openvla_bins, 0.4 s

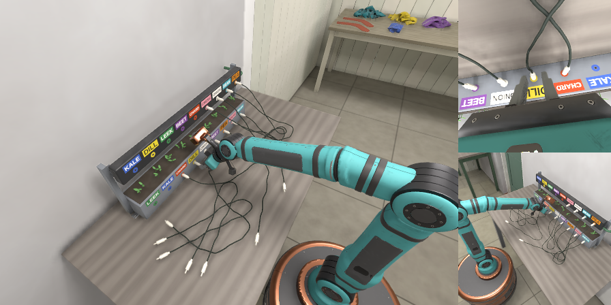R -108 49 1015, -56 32 76, -46 65 -61, 29. Camera 833, -2 -69 -72

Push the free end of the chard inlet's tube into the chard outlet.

177 165 84 123 97 79 66
